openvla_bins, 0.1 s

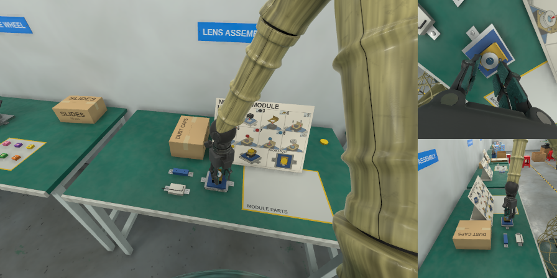R 46 148 745, 0 76 65, 90 -28 33, 37. Base. Camera 667, 0 -76 -65

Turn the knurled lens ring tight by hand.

126 129 127 128 155 152 4 128 128 128
